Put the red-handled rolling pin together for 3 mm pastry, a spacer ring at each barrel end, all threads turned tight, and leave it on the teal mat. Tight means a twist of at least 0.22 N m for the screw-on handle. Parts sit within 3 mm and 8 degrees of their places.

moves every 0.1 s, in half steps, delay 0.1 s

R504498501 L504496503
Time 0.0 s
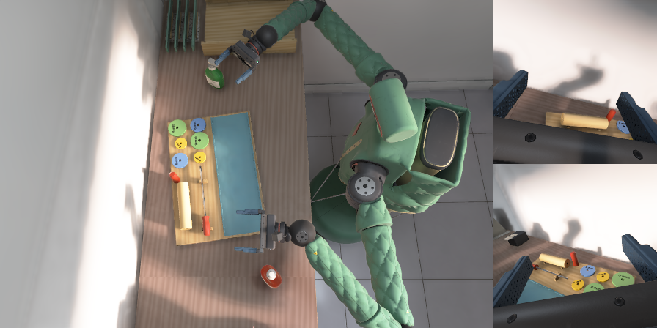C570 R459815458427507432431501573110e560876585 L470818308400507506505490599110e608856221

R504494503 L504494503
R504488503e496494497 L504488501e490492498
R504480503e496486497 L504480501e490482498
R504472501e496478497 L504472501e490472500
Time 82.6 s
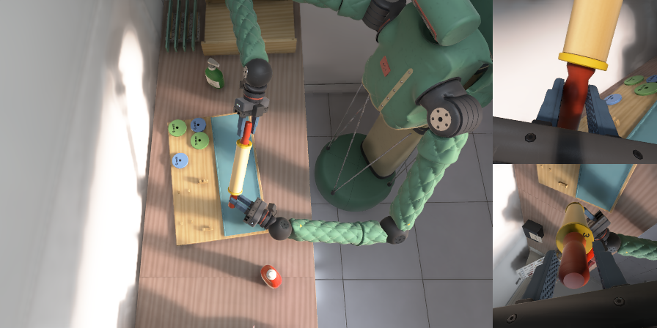C570 R480797386479578441571554546043e480774542 L463850346418480553532561573027e629901322

R501498503523412566500
R501496503524408569500
R503498503523412566500e501492492
R503496503523412566500
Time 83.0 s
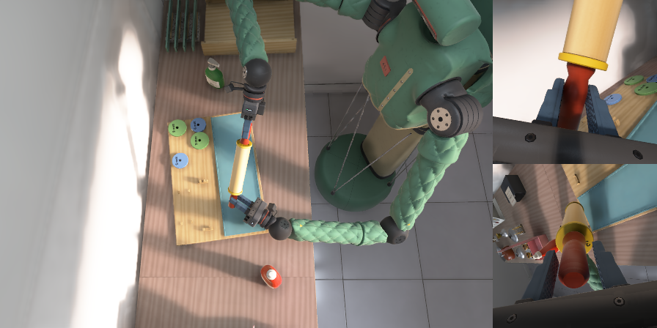C570 R479797386480578441501560580043e480772543 L463850346418480553532561573027e629901322

R503496503523412566500
R503496503523412566500e500494494
R503498503522410568500
R501498503523412566500
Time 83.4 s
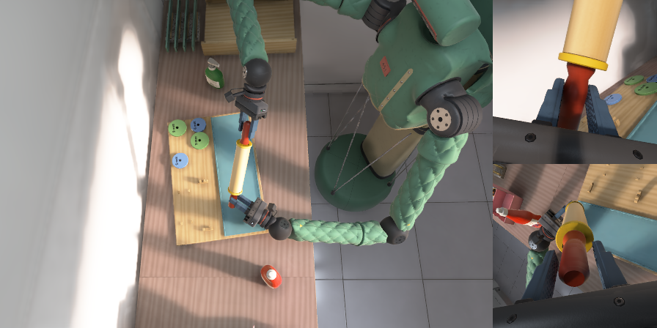C570 R480797386480578441430530565043e481769543 L463850346418480553532561573027e629901322

R501498503524410569500e498498493
R504496501523412566500
R503496503523412566500e500494494
R503498503523410566500
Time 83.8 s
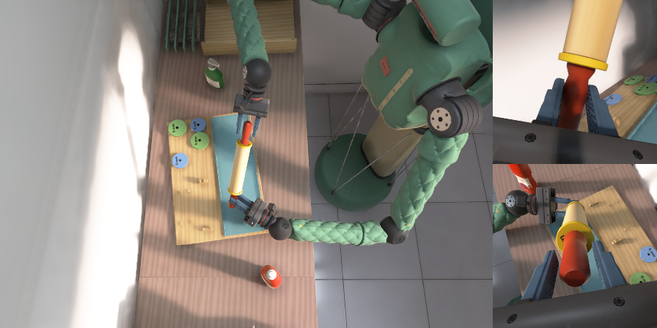C570 R480797386480579442402481508043e481767543 L463850346418480553532561573027e629901322

R501496503523412566500
R502496501522410568500e499494496
R504496501522410568500
R503496503525410567500
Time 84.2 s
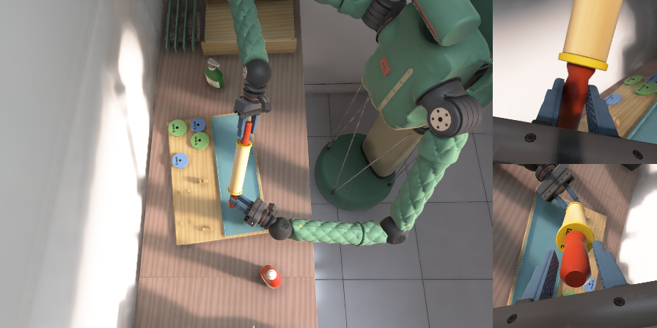C570 R479797386479578441437443447043e482764544 L463850346418480553532561572027e629901322

R503498503525412567500
R501498503524410569500e499498491
R503498503523410566500
R503496503523412566500
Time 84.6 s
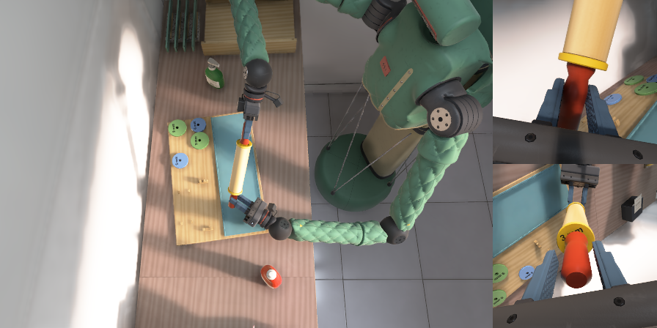C570 R479797386479578442512443419043e482762544 L463850346418480553532561573027e629901322

R503496503523412566500e500494494
R502496501522410568500
R502496501523412566500
R503498503523412566500
